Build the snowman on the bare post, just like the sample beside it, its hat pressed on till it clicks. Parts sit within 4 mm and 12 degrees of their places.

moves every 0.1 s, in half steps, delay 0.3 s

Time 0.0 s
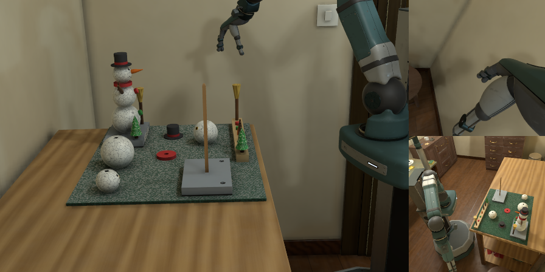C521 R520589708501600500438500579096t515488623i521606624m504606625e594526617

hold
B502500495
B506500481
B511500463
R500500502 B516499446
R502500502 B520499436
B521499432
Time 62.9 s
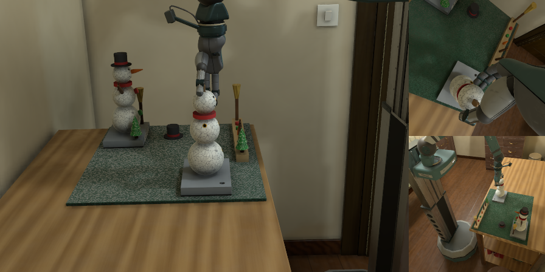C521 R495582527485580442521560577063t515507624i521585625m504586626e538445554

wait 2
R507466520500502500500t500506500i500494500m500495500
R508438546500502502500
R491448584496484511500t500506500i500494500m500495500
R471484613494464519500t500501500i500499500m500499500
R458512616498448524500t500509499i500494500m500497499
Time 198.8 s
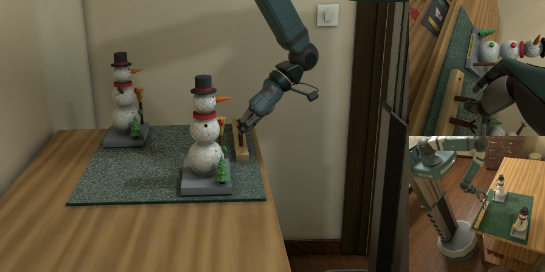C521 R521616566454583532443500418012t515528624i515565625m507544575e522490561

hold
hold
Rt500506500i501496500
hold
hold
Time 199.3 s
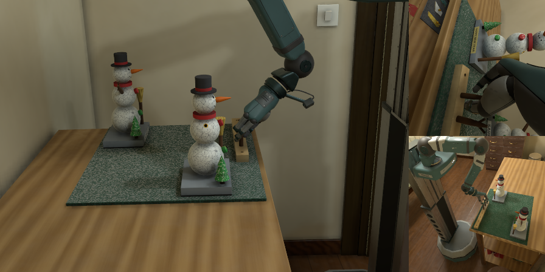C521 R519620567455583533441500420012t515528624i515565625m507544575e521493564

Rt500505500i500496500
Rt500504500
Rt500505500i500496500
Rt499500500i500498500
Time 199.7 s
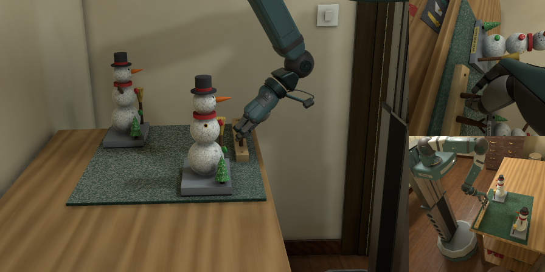C521 R519620567455583533441500420004t515534624i516562625m507544575e521493564

Rt500504499i500497499m500500499
Rt501508497i501493497m500500497
hold
Rt501509497i501493498m500500497
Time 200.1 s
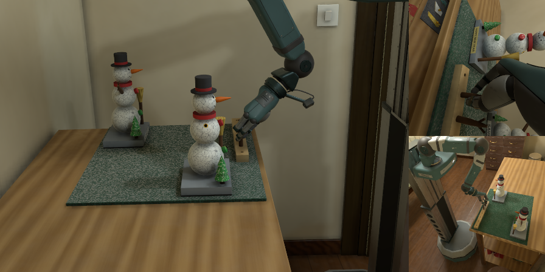C521 R519620567455583533441500420001t515536625i516559626m507544575e521493564

Rt501508498m500500497
Rm500500497
Rm500500497
hold
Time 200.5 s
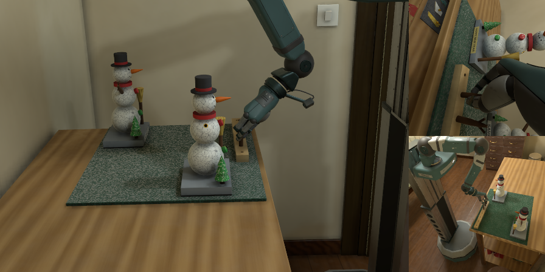C521 R519620567455583533441500420000t515537624i516559625m507544571e521493564

R500498500m500500497
R500492500
R500484500m500500497
R500482500
R500484500m500500497
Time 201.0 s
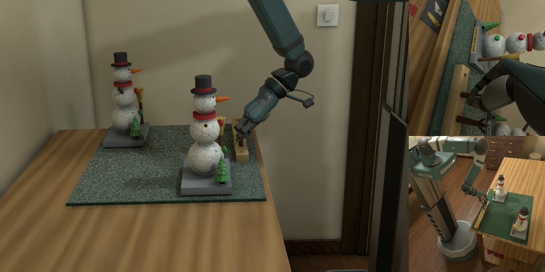C521 R519620567455583533441500420000t515537624i516559625m507544568e521493564

R500480500
R501470496505496497500
R504470478517480487500
R507474461529464475500
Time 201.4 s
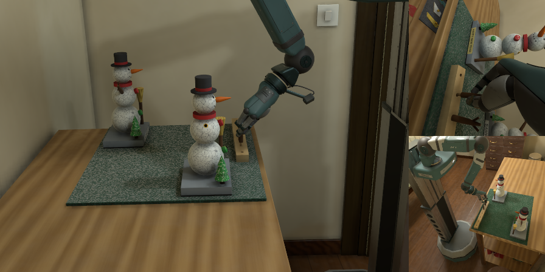C521 R519616567455583533441500419000t515537624i516559625m507544564e521490564

R509478451534456470500
R508478447534454470500
R507478440534450472500
R506474432531446473500
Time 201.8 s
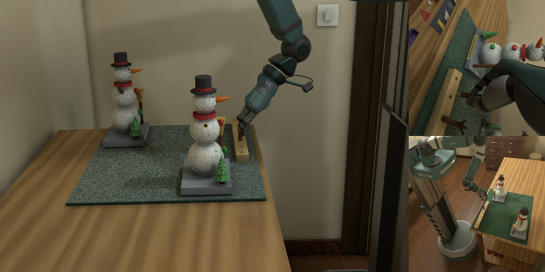C521 R520611563458583536452513413000t515537624i516559625m507544563e523479559

R504468421531444477500
R500464414528444479500
R499460408526442480500
R497460406526442480500
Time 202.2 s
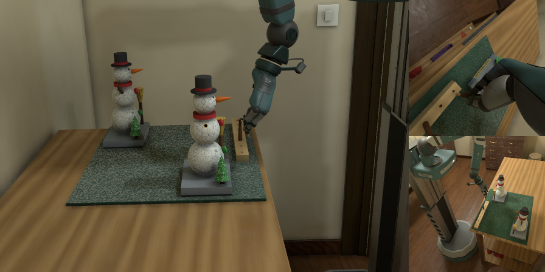C521 R521606552460581542489541410000t515537624i516559625m507544563e531463550

R491458405526442478500
R479458403527444476500
R463458402529448473500
R446460405531452467500
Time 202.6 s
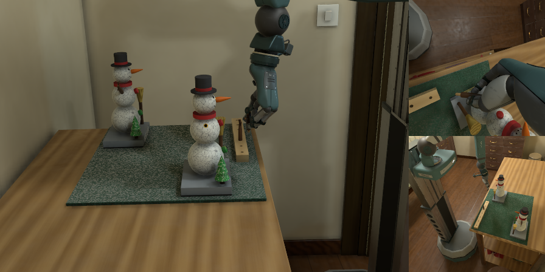C521 R520598534454579540531556424000t515537624i516559625m507544563e542452541

R426464415529460467500
R410468428527468466500
R414482458520480471500
R434500492512490480500
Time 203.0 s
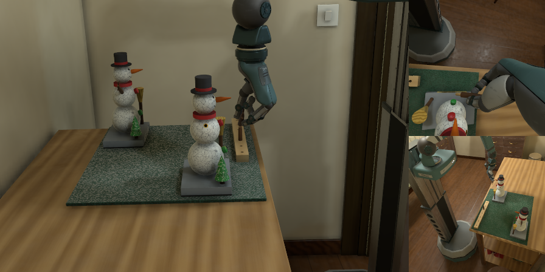C521 R514590514454580538566560454000t515537624i516559625m507544563e547454534

R464508510506498489500
R486504508
hold
hold
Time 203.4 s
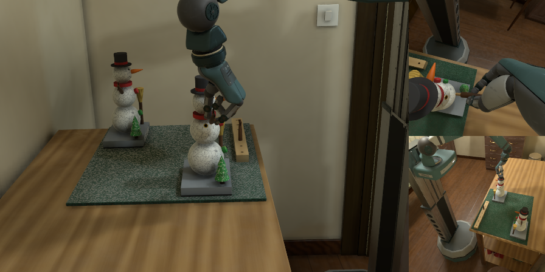C521 R498586504464583543583550475000t515537624i516559625m507544563e541472532

hold
R499504508500502500500
R499508516500504500500
R499510518
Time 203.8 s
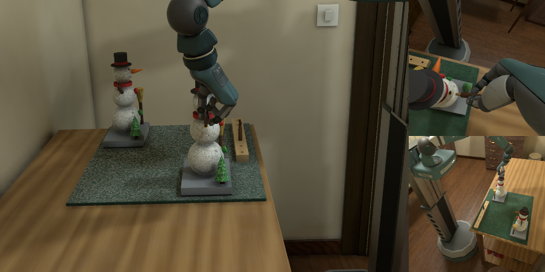C521 R496587505465583544584549475000t515537624i516559625m507544563e540475532

R497508514500502502500
R498506512500502500500
R498504510500502500500
hold
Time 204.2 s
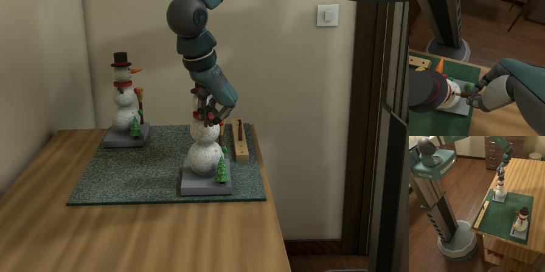C521 R496588507466583545583549474000t515537624i516559625m507544563e539475533

R500502502
hold
hold
R501502506
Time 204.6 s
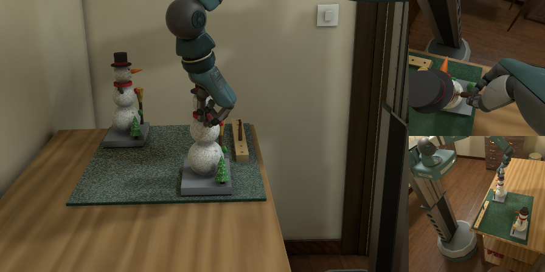C521 R495589509466583545583549473000t515537624i516559625m507544563e539475534

R500506510500502500500
R498506512500504502500
R496506509500508502500
R497504508501512504500
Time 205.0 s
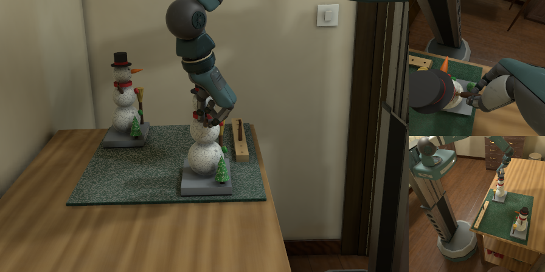C521 R495589510466583545583549473000t515537624i516559625m507544563e538475534

R495504505501512504500
R497502504499508504500
hold
hold
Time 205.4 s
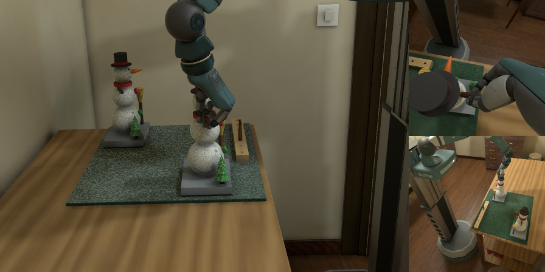C521 R495591512467582547581550469000t515537624i516559625m507544563e538475535

Rt501506498i501494498m500501500
Rt500502499i500498499
Rt500499500i500501500m500499500
Rt500497500i500503500m500499500
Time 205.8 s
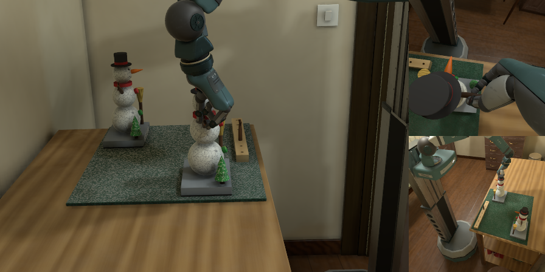C521 R495591512467582548579551466000t515537624i516559625m507544563e538474535

Rt500495500i499505500
Rt500493500i499506500m500501504
Rt500495500i499502500m500499504
Rm499499508
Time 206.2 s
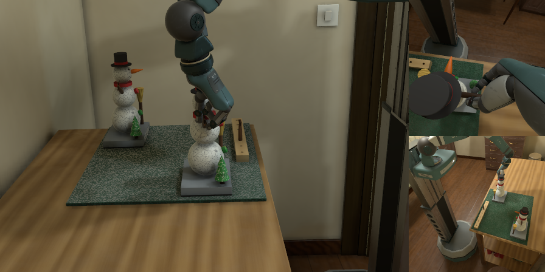C521 R495591512467582548579551466003t515535624i516561625m507544563e538474535

Ri500499500
hold
Rm500501503
Rm500500502
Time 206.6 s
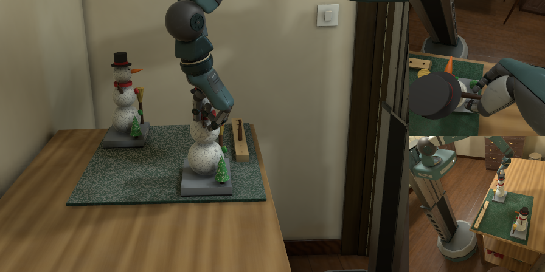C521 R495591512468582548579551466009t515530624i515565625m506543569e538474535

Rm500500502
R500496498t500499500i500501500m500501502
R505478483500496500500m500501501
R518462471500494500500
R553472487499504506500
R586496518498516512500
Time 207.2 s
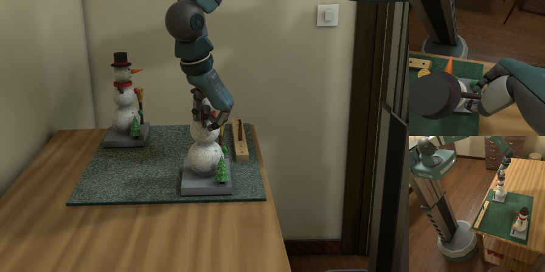C521 R495591512468582548579551466010t515529624i515565625m506543573e538474535

R602510551492524519500
R601514572488528522500
R587514589478532529500
R571512599471534533500
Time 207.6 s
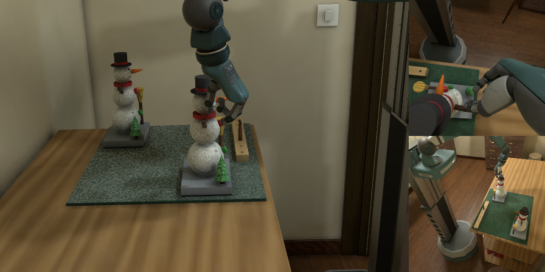C521 R504586510465580548575554463011t515528624i515566625m506544574e543464533

R548516602467536537500
R528526599467538537500
R513534594469538535500
R504538590469538535500
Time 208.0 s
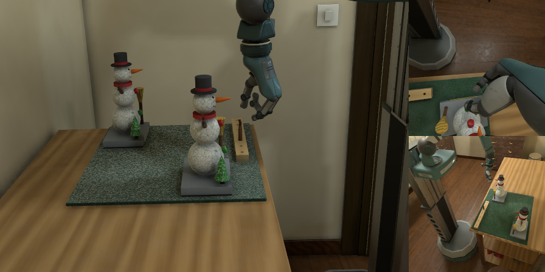C521 R522589526460580545553560441011t515528624i515566625m506544574e547447538

R500540589469538537500
R500540589470538539500
R500540587472538540500
R499542583472538542500
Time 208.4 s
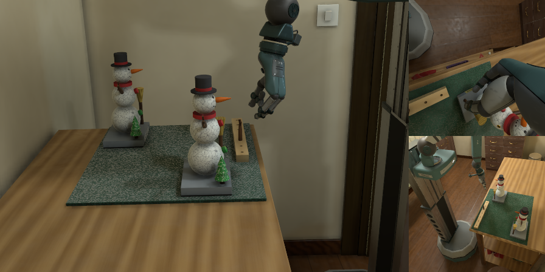C521 R525595545451578539519553418011t515528624i515566625m506544574e540449546

R501544571472536544500
R505546560471532546500
R510548547470526549500
R512546535471522547500
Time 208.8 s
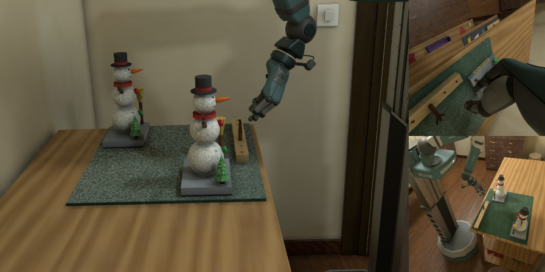C521 R525603563442572538483535408011t515528624i515566625m506544574e526471555

R509530520482512531500
R502514509493504515500
hold
R500502500
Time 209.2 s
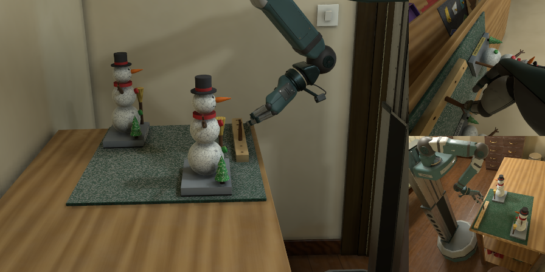C521 R526611572428559537458505410011t515528624i515566625m506544574e522505564

R498502502500500500500
R482518509500506498500
R464536518499510496500
R462536519499512496500
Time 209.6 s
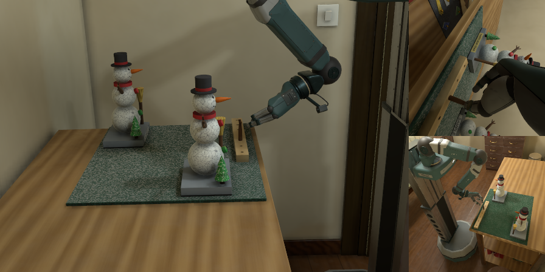C521 R527613573425556537456500410011t515528624i515566625m506544574e523511566

R470526517498508498500
R486512510500504500500
R495504503500502500500
hold
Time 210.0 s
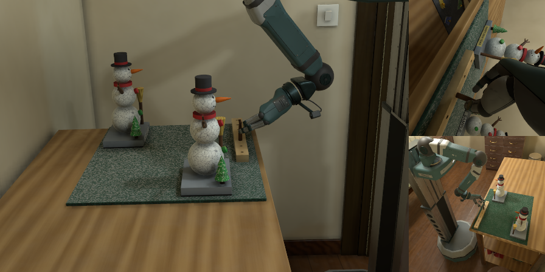C521 R521618576429557540451500413011t515528624i515566625m506544574e523511570

R500500500
Rt500505500i500495500
hold
Rt500505500i500495500
Rt500505500i500495500
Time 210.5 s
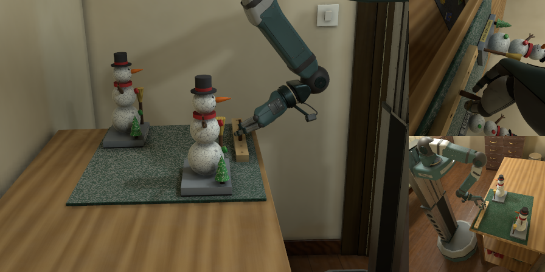C521 R519620578430557542449500414011t515528624i515566625m506544574e522512572

Rt500505500i501495500
Rt500505500i501495500
Rt500502499i500498499
Rt501505498i501494498m500500499
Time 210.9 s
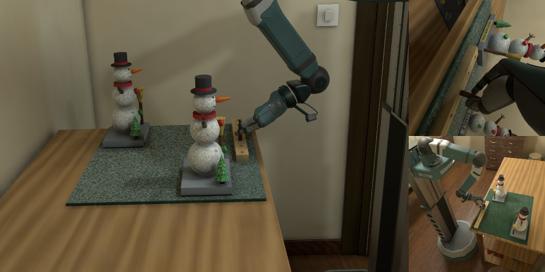C521 R519620578430557542449500414003t515534624i516560626m506544574e522512572

Rt501508497i501492497m500500497
hold
Rm500500497
Ri501492498m500500497
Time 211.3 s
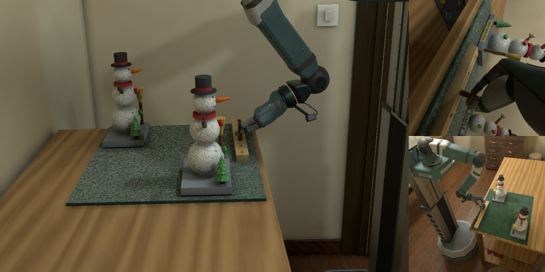C521 R519620578430557542449500414000t515536625i516558626m506544574e522512572

Rm500500497
Rm500500497
R500492500
R500486500m500500497
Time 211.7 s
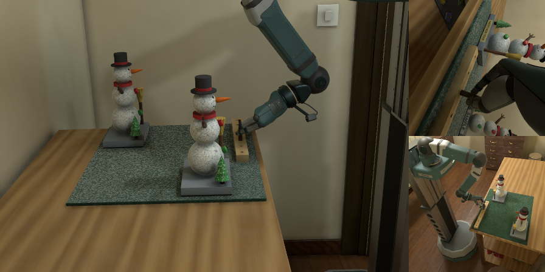C521 R519620578430557542449500414000t515536624i516558625m506544570e522512572

R500484500
R500486500
R500486500m500500497
R496482497498500500500
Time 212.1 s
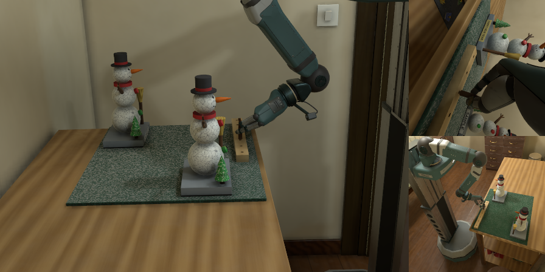C521 R519619578430557542449500414000t515536624i516557626m506544567e522510572

R481464484486504501500
R463446469471508503500
R447438456457512504500
R443440447447514502500
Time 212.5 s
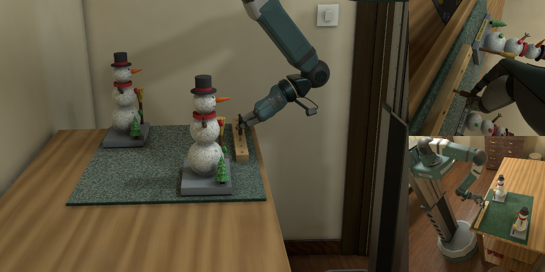C521 R519615577430558541449500414000t515536624i516557626m507544564e521508571

R445440447443516502500
R453440449441514501500
R460442452441514501500
R466444453441512501500
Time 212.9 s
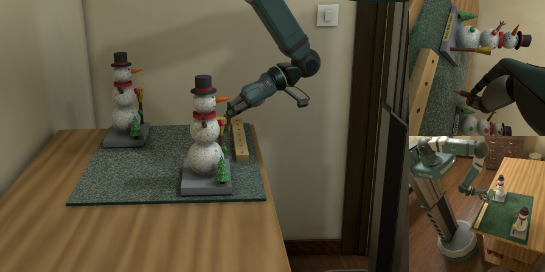C521 R510604569432567530443476422000t515536624i516557626m507544563e520495567

R466444451441510499500
R469448447443506500500
R477470447458500498500
R485496448476496500500
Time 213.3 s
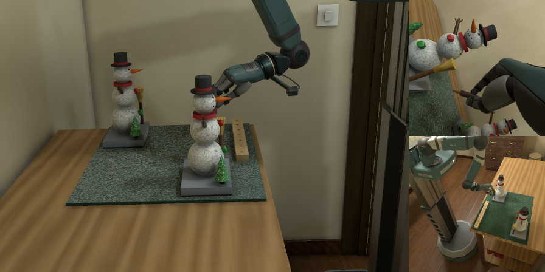C521 R501593558434574507436448444000t515536624i516557626m507544563e521485564

R492506466490496500500
hold
hold
hold
